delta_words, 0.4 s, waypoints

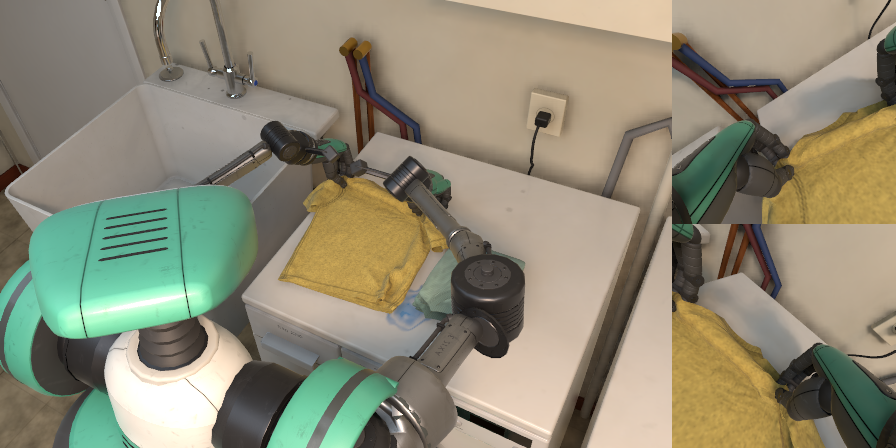R 84 962 962, 0 100 5, 45 -4 89, 0, tips 15 46 122, 19 59 126, 4 55 125, -13 50 122, -28 52 109. L -70 959 1062, 19 98 -3, -55 8 -83, 0, tips 16 -44 122, 22 -57 126, 4 -54 124, -12 -52 121, -28 -54 109. Base. Camera 1831, -6 71 70, 100 9 0

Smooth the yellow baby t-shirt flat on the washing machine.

R right 3 down 1 away 4 tipnear 1 open 18t499481503i502504499m500508500r500513500l500512500 L right 4 away 5 tipnear 1 tipleft 1 open 17t498514502i499495499m500491501r500489500l500489500 B500500500
